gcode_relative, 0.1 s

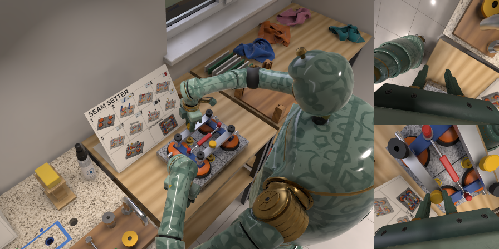R 477 -100 155, 0 0 -100, -79 61 0, 28. L 345 200 141, 0 0 -100, 100 2 0, 41. Base. Camera 114 613 1123, 30 -57 -77, -87 -49 2

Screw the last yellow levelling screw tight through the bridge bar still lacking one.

T1 G91 G1 X0.0 Y0.0 Z0.0 A0.0 B-0.1 C-8.0 S16.4
